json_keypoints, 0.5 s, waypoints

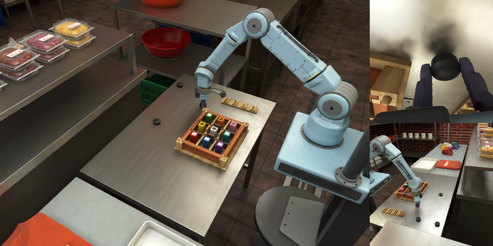R 604 -27 33, -1 0 -100, 50 -87 0, 35. Camera 142 1046 938, 35 -67 -66, -88 -48 3
{"arm": {"points": [605.3, -27.6, 153.3, 590.9, -3.6, 33.4, 618.0, -51.1, 33.1]}}

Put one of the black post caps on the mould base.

{"arm": {"points": [470.0, 6.5, 213.6, 466.2, 28.8, 93.7, 474.6, -15.2, 93.6]}}
